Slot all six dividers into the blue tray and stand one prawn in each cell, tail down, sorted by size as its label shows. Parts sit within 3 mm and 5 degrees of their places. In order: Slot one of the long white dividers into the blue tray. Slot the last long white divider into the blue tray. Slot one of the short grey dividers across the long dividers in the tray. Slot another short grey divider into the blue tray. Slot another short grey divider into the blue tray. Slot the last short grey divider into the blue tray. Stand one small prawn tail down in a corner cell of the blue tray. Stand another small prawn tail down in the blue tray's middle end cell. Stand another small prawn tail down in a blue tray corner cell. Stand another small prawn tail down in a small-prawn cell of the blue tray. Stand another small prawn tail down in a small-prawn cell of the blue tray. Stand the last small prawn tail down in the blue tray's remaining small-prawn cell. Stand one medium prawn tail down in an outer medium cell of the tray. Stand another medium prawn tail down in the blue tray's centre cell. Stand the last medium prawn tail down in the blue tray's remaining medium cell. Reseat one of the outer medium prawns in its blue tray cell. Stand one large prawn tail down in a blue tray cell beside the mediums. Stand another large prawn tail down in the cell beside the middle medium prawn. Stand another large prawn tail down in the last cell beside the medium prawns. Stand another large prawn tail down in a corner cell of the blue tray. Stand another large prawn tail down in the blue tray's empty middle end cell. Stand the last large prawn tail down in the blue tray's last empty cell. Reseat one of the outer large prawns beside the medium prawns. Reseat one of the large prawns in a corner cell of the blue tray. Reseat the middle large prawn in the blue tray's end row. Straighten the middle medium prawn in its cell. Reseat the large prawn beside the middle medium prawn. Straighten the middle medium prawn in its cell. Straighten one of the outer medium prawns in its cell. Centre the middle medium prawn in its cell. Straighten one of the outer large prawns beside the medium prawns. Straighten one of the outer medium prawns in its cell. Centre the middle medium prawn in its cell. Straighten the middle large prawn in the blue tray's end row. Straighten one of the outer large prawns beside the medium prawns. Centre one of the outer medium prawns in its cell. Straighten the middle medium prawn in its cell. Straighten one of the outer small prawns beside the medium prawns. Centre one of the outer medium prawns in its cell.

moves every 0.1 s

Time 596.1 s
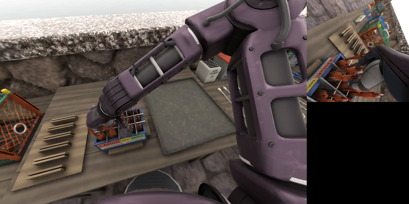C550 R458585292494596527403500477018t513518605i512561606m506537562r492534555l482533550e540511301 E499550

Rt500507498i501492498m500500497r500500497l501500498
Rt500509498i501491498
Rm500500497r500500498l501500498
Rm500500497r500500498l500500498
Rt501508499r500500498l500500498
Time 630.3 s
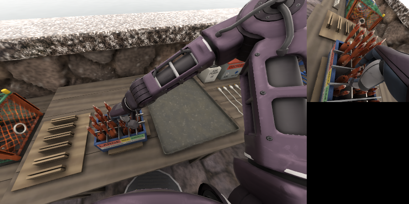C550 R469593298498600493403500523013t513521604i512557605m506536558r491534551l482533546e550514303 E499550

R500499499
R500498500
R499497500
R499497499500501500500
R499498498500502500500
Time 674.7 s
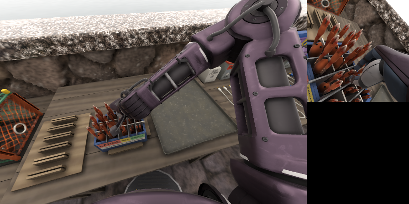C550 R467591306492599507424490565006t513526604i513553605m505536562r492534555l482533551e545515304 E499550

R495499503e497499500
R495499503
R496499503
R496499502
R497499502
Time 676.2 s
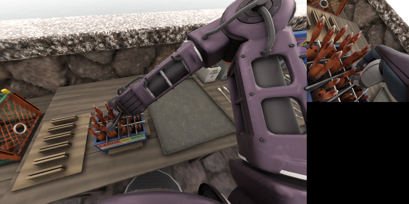C550 R464591308492599507424490565006t513526604i513553605m505536562r492534555l482533551e543515304 E499550

R501500497
R501500497
R501499497
R501497498
R501494498
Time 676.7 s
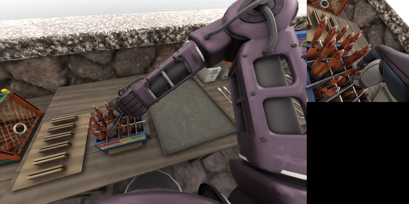C550 R465590307492599507424490565006t513526604i513553605m505536562r492534555l482533551e544515304 E499550

R501489499
R500484499
R500479501499499499500
R500475503499497498500e506476483
R501470509497494496500
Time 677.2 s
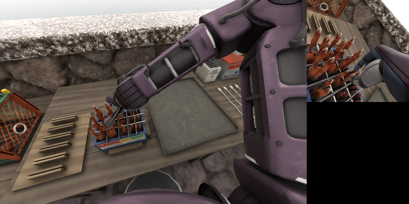C550 R466582307493600506423491563006t513526604i513553605m505536562r492534555l482533551e546508299 E499550

R502468514496491495500
R501472514496491495500
R501480510497493496500
R500490505
R500496502499498499500
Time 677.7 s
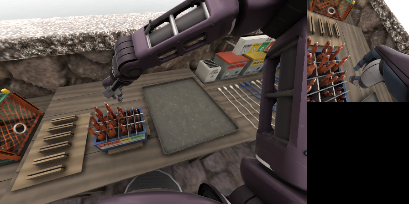C550 R467570313500600500416500554006t513526604i513553605m505536562r492534555l482533551e549501293 E499550

hold
hold
hold
hold
R498507496501503501500
R496514494502506502500e490498500
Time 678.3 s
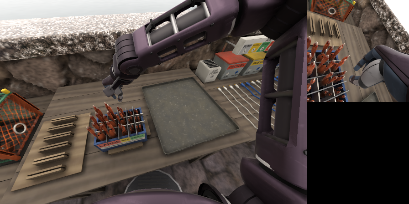C550 R467571313500600500416500555005t513526604i513553605m505536562r492534555l482533551e549501293 E499550

R493524490503511503500e485505507
R491530489503513503500
R492531491502511503500
R494528494501507503500
R497522496
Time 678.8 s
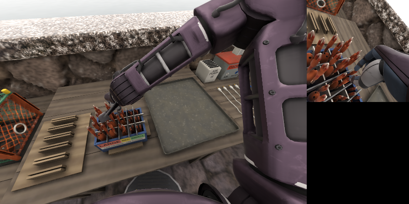C550 R464584309495600504426494567005t513526604i513553605m505536562r492534555l482533551e542507299 E499550

R500517497
R501514498
R500512499
R500507499
hold
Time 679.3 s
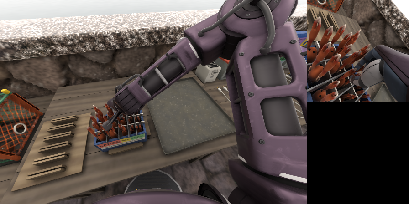C550 R464591308495600504427493568005t513526604i513553605m505536562r492534555l482533551e540513303 E499550

hold
R499500499t500505500i500496500
hold
R500500499i500496500
Rt500503499m500500499l500500499
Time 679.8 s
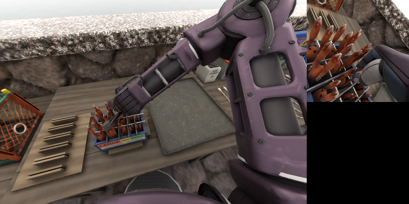C550 R464591308495600504427493568000t513531604i513549605m505536562r492534555l482533550e540513303 E499550

Rt500499500i500501500m500500501
R501500498t500502499i500498499m500500499r500500499
R502500497m500500498r500500498l501500499e499496497
R502500496l501500498e500496497
R502499496t500501500m500500498e501498498
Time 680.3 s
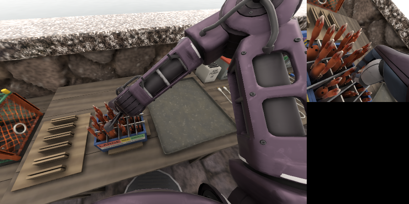C550 R465591307495600504427493568000t513533603i514547604m505537560r492533553l482533548e541512302 E499550

R502499496r500501499
R503499496
R502500496
R502500497
hold
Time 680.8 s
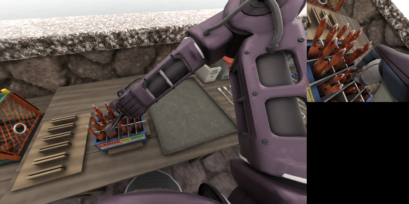C550 R467591306495600504427493568000t513533604i514546604m505537560r492534553l482533548e542512302 E499550

hold
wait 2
R499497499t500499500i500501500
R499493499t500496501i500504501m500500502r500500502l500500501
R499488499t500494501i499506501
R499484500t500494501m500500502l500500502
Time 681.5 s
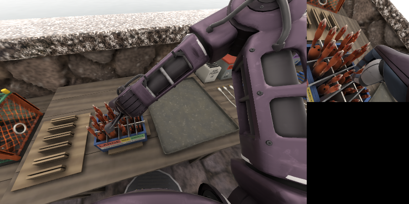C550 R467588306495600504427493568001t513530604i514550605m505537561r492534554l482533549e542510301 E499550

R500479501500499499500r500500501
R501474503500498498500m500500501
R502470509498494497500e510475480
R502468514497491496500
R501472514497490497500
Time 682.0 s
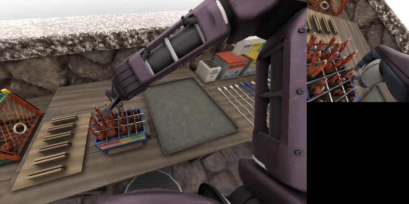C550 R468576309498600502422497563006t513526605i513552605m505537563r492534555l482533550e546500293 E499550

R501480510498493498500
R501490505499496499500
hold
hold
hold
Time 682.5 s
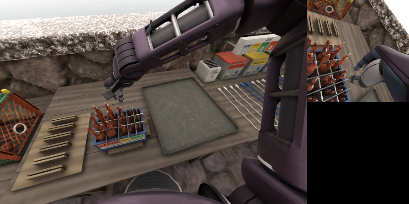C550 R468570312500600500418500557006t513526605i513552605m505537563r492534555l482533550e549500292 E499550

R501506502499499500500t500493500i500507500
R504513506499498500500
R508524512498497501500i500506500e507516512
R511532516497496502500e510521515
R511529515497497502500
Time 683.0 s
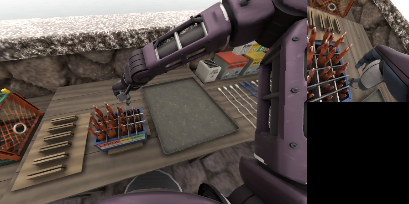C550 R472580317498600497416500554016t513519605i513559605m505537563r492534555l482533550e552505297 E499550

R508520510498498501500
R503510504
R500504501500499500500
hold
hold
hold
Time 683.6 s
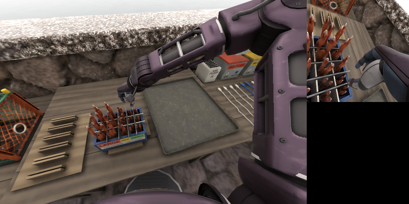C550 R473584319497600495415500552016t513519605i513559605m505537563r492534555l482533550e554510299 E499550

R500492498500498500500
R501485497501494500500t500495500i500505500
R503480494501486500500t500489500i500511500
R505479492502477500500
R507479490501470500500
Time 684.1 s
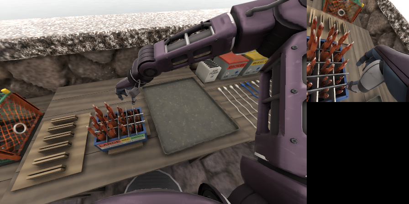C550 R475577317498600496407500537029t513511605i513569605m505537563r492534555l482533550e560512299 E499550

R508481489502467500500
R508482489502466500500
R507482489502466500500e506522508
R507483489502467500500
R506484489502470499500
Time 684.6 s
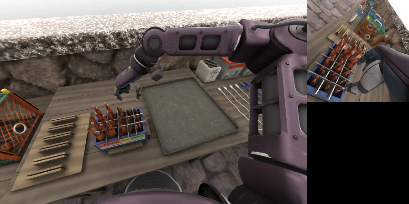C550 R479568312499600499402499481032t512509605i513570605m505537563r492534555l482533550e566524303 E499550

R505488492501477499500
R502493495501485500500
R500497497
hold
R499500499500500499500
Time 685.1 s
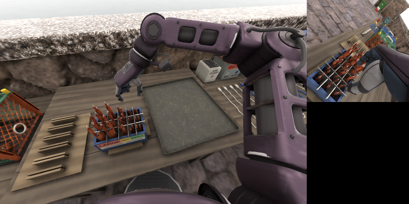C550 R481565310499600500409500459032t512509605i513570605m505537563r492534555l482533550e565527305 E499550

R499500499
hold
hold
hold
hold
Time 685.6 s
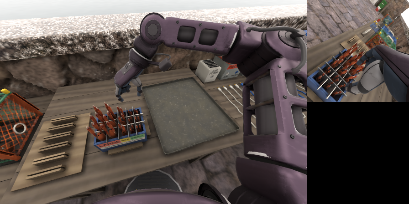C550 R481565310500600500409500459032t512509605i513570605m505537563r492534555l482533550e564527305 E499550

hold
hold
hold
hold
hold
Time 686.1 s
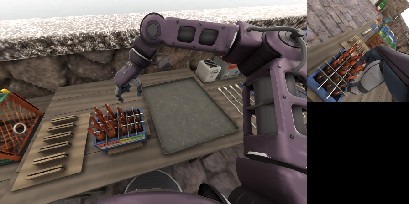C550 R481565310500600500409500459032t512509605i513570605m505537563r492534555l482533550e564527305 E499550

done
